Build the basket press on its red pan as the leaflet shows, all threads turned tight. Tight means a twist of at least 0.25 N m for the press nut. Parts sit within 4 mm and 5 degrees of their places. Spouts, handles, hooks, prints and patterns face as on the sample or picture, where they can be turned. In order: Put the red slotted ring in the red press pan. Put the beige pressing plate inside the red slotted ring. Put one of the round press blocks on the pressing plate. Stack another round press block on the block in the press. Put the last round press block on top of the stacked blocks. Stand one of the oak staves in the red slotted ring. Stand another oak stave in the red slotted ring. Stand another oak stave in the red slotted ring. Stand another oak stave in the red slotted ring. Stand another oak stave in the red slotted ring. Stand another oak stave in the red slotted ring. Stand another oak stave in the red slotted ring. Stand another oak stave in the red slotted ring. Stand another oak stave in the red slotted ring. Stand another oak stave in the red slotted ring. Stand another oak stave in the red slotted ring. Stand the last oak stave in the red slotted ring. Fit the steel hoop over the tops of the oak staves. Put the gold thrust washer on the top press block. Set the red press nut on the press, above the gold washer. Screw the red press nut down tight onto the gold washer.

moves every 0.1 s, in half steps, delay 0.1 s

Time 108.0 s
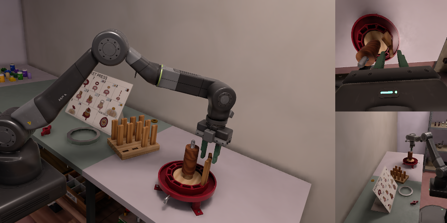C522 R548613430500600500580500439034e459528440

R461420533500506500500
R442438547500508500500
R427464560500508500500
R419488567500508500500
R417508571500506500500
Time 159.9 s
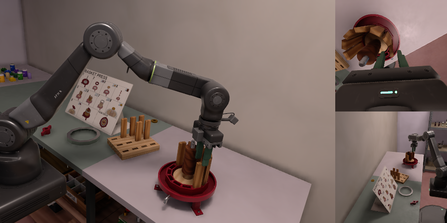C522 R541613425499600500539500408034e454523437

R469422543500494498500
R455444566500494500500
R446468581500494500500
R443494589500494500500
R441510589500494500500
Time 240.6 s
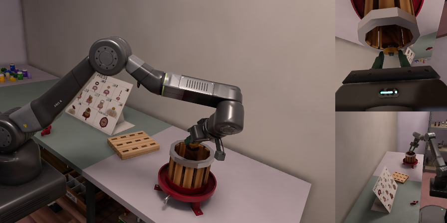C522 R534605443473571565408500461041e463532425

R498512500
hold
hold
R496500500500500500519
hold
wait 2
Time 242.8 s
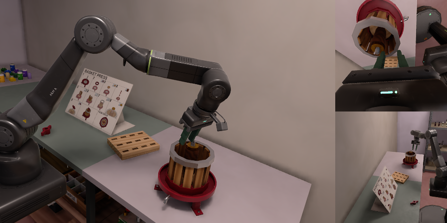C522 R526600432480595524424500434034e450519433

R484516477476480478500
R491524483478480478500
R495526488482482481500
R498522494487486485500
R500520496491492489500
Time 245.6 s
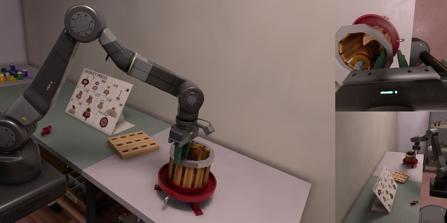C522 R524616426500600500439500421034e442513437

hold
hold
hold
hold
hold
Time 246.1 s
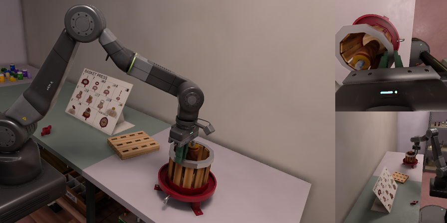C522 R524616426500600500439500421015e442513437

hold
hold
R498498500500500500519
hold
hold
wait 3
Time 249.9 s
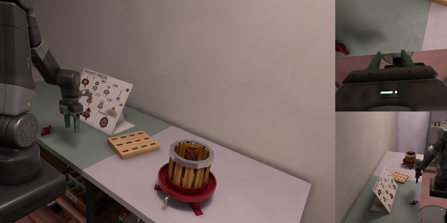C522 R407633496501600499579499439056e384496453

R413522569500464502500
R413522571500462502500
R413522571502462502500
R413522569502462502500
R413522569500464502500
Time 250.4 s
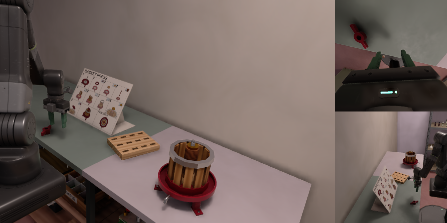C522 R382640516501600500596499473056e375500468

R417522567500468502500
R427522560502476502500
R442524547502484500500
R459522533
R476518520500498502500
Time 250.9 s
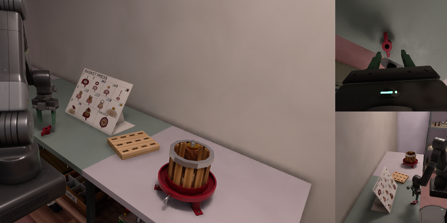C522 R363646531501600500600499496056e364507482

R491510509
R498504502
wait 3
R502500498
R504500498
hold
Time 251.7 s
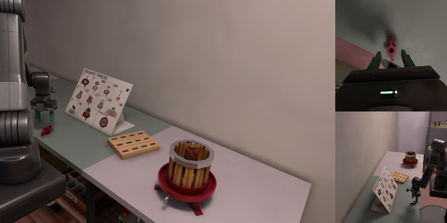C522 R361648533500600500600500496056e362510485

R504498498
hold
hold
R500508498
R500518496500498500500
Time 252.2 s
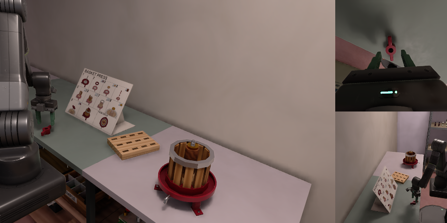C522 R361648532500600500600500496056e362510485

R500530496
R502536498
R502536498
R502528498500500500460
R502520498500500500460
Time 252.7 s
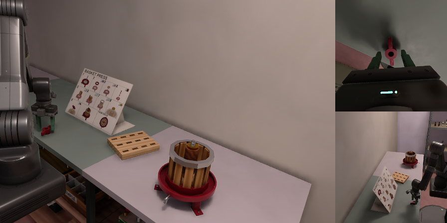C522 R361656532500600500600500497056e359514491

R500514498500500500460
R500508498
R502502498500500500460
R502500498500500500490
R502500498500500500490
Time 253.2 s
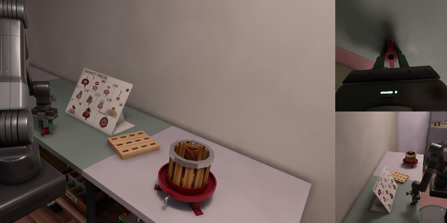C522 R361659532500600500600500497036e358516494

R502500498500500500490
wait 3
R502486498
R506472496
R527454486500498500500
R550444472500494500500
R573444460500488500500
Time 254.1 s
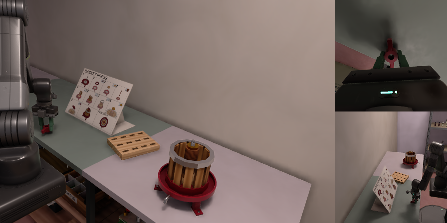C522 R363654531500600500600500498036e361513490

R587452453500484500500
R592460451500482500500
R594462450500480498500
R596464450500480498500
R596464448500480498500
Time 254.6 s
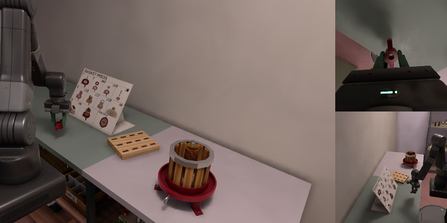C522 R385642519500600500599500512036e376503475

R596464448500480498500
R596464448500480498500
R596466448500480500500
R596464450500480500500
R596464450500480498500
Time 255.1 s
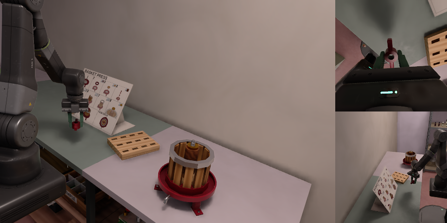C522 R411633506499600500595500530036e386498460

R596464450500480498500
R596464450500480498500
R596464450500480498500
R596464450498480498500
R596464450498480498500
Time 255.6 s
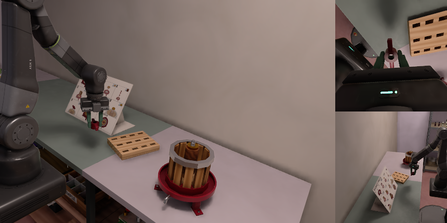C522 R436624492499600501589500547036e392496450

R596466450500480498500
R596466450500480498500
R598464450498480498500
R598464450498480498500
R596464450500480498500
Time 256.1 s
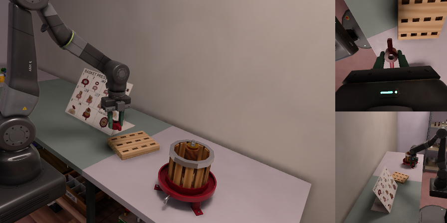C522 R458616480500600501580500560036e398497447

R596464450500478500500
R596464450500478500500
R596464450500480498500
R596464450500482498500
R594464450498480498500
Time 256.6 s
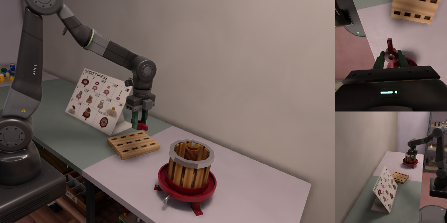C522 R486606466499600501565500576036e410499447

R594464450498480498500
R592464451500480498500
R592466451500480500500
R592468451500480500500
R590472451500482498500
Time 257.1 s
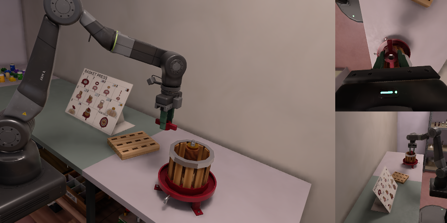C522 R512597452500600500550500586036e426505445

R587480453500486498500
R571496460500490500500
R554512470500494500500
R531518482
R511516493
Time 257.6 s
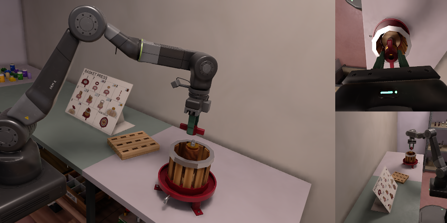C522 R533595441499600501540500592036e443514443

R500508500
hold
hold
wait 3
R494496500
hold
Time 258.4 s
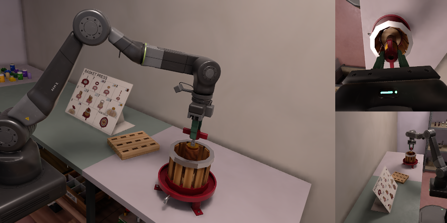C522 R535598440500600500540500592036e445516443

R494496500
hold
hold
R498504500500502498500
R498510500
R496514500
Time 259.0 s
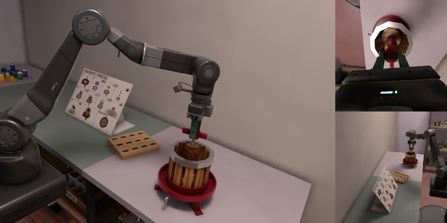C522 R535598441500600500540500591036e445515443

R496512500
R498510500
R498508498
hold
R496500500
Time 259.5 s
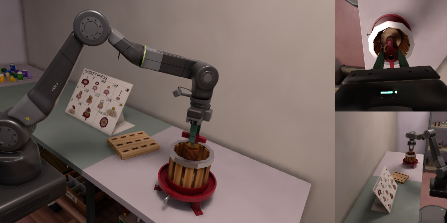C522 R535602441500600500541500591036e446516443

hold
hold
R496500500500544500500
R496500500500588500500
R496500500500606500500
R496500500500606500500
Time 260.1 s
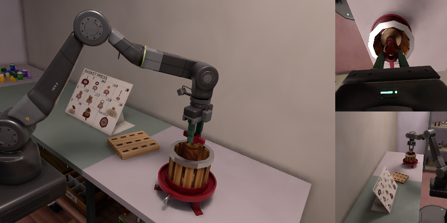C522 R535602441500600500574500568036e446516443

R496500500500608500500
R496500500500608500500
R496500500500606502500
R496500500500606502500
R496500500500608502500
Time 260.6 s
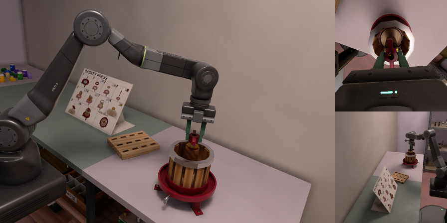C522 R535602441500600500597500477036e446516443

R496500500502608502500
R496500500502606502500
R496500500502600502500
R496500500502564500500
R496500500502524500500
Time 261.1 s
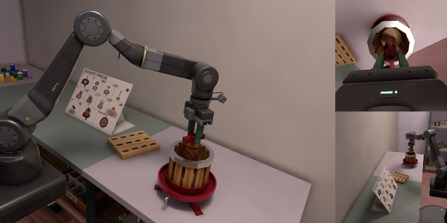C522 R534602441500600500540500408036e446516443

hold
hold
R498496500500500500500
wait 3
R498498500500500500540
R496498500500500500540
R496498500500500500540
R498498500500500500540
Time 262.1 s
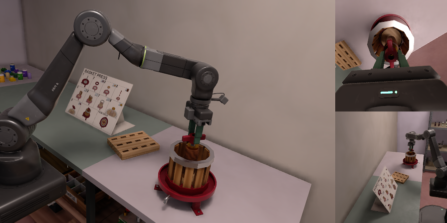C522 R534602441500600500535500406036e446516443

R498498498500500500537
hold
hold
hold
R494498502
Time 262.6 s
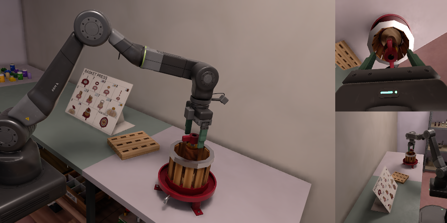C522 R534602441500600500535500406100e446516443

R469498513
R436498527502498500500
R427496540
R440496547500500500500
R464500557
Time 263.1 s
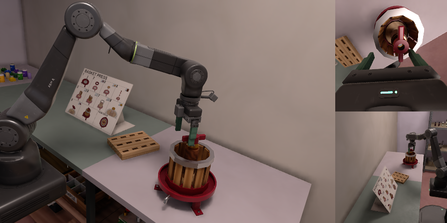C522 R524602446500600501536501407100e438511444

R487500567
R513500565
R537500555
R557500534
R565500511
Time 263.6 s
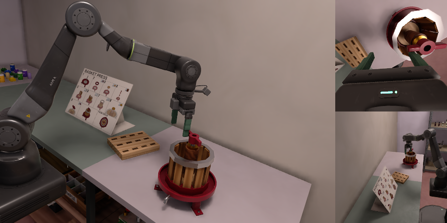C522 R524602461500600500535500406100e438512451

R563500483
R553500460
R529498441
R507498431
R479498433
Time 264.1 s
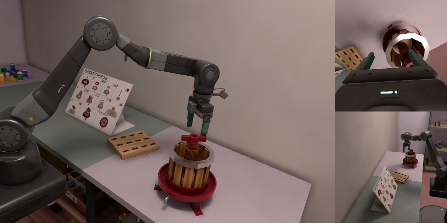C522 R539603456499600500535501406100e449520450

R457498443
R439498467
R431498489
R433500517
R443500541
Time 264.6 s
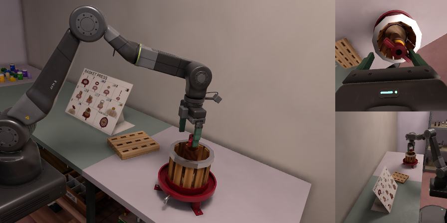C522 R530603444500600501536501407100e441513444

R463500559
R485498567
R513500565
R539500555
R557500534
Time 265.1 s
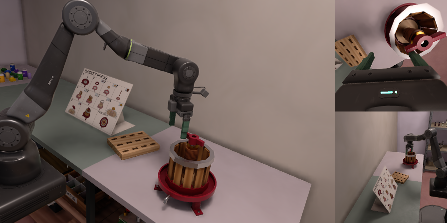C522 R521603458500600500536500407100e436510450

R565500511
R561500483
R553500460
R529498441
R507498431
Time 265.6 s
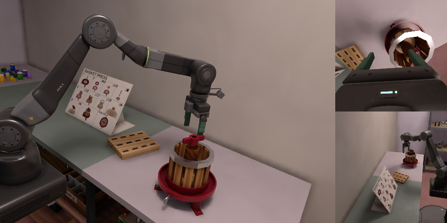C522 R537604459499600500535500406100e448520451

R479498433
R457498443
R441498467
R431498489
R431500518
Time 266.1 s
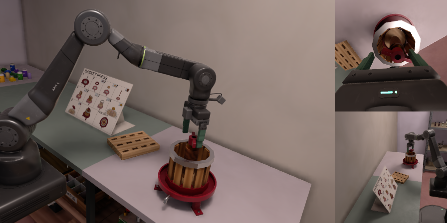C522 R532604445500600501536501407100e444515445

R441500539
R464500557
R487498567
R515500567
R537500557
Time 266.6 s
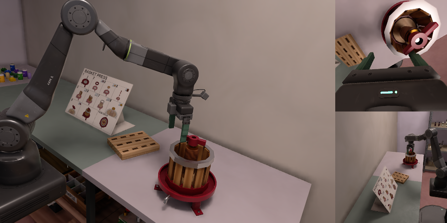C522 R520604453500600500536500407100e435510448

R555500534
R565500511
R563500483
R551500458
R529498439
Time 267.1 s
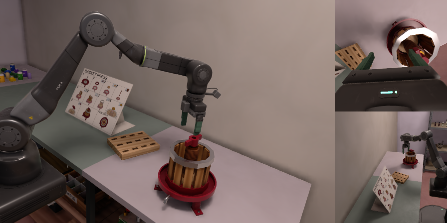C522 R535605462499600500536500407100e447518452

R509498433
R481498435
R457498443
R439498465
R431498489
